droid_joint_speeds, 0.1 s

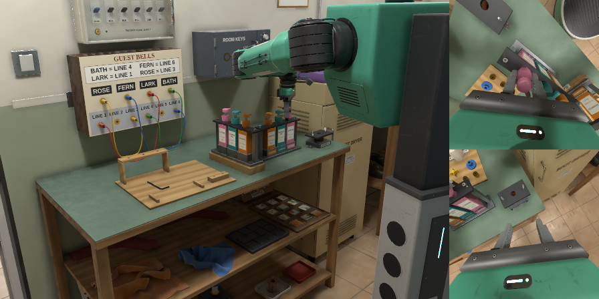R joints 54 58 -73 126 -144 77 69, 547 -255 193, 54 -1 -84, -1 -100 1, 52. L joints 78 3 -91 58 -98 82 -77, 687 -46 168, -1 -2 -100, -74 67 0, 31. Torso joints 751. Base. Camera -809 821 594, 88 -33 -32, -36 -93 -2

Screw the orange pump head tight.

[0.00, 0.00, 0.00, 0.00, 0.00, 0.00, 0.00, 0.53, 0.06, -0.05, -0.12, -0.02, 0.01, -0.01, -2.10, 1.00, 0.000, 0.000, 0.000, 0.00]
